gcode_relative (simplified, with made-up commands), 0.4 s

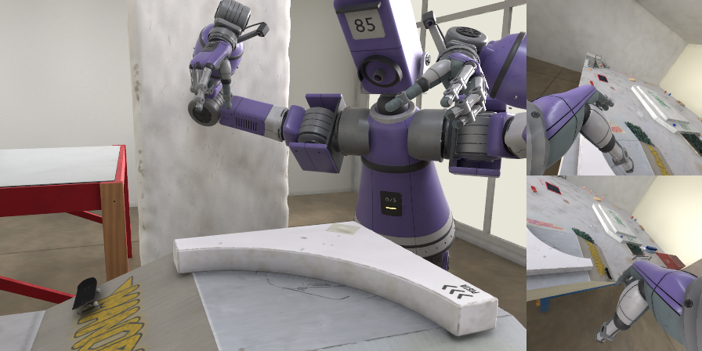R 362 -316 341, -1 1 -100, 100 -2 -1, 63, tips 15 -7 124, 15 99 125, 6 44 75, -10 40 67. L 497 126 349, 66 -54 -53, -65 -76 -4, 96, tips 15 12 123, 21 -106 124, 4 -106 125, -13 -107 122. Camera 1152 231 366, -86 -47 -19, -48 88 0

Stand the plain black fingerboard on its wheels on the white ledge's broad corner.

T1 G91 G1 X51.0 Y-14.4 Z-30.8 A4.8 B1.0 C-7.0 S33.7
T1 M100 (thumb) 0.2 15.4 0.4
T1 M100 (index) 0.5 -16.1 0.3
